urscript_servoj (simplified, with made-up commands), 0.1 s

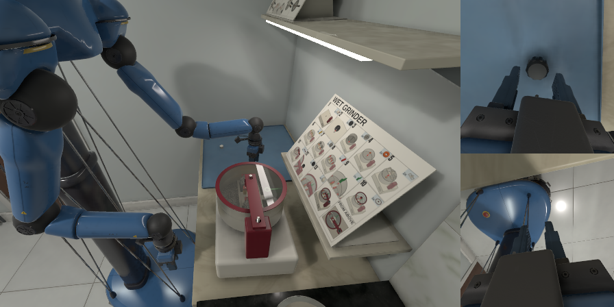R joints 0 -36 116 0 -80 0, 204 -216 -16, 0 0 -100, 0 -100 0, 26. L joints 2 24 68 0 -93 -31, 579 236 52, 0 0 -100, -48 -87 0, 54. Torso joints 732. Base. Camera 409 -620 758, 4 80 -59, 100 -8 -4
right: servoj([0.0043, -0.6210, 2.0166, -0.0012, -1.4007, -0.0029])
right: rq_move(186)
left: servoj([0.0411, 0.4193, 1.1936, 0.0020, -1.6162, -0.5470])
left: rq_move(108)
set_torso([0.732])
set_base([0.000, 0.000, 0.0000])

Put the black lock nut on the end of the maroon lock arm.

left: servoj([0.0389, 0.4281, 1.1069, 0.0021, -1.5378, -0.5453])
set_base([0.000, 0.000, -0.0002])
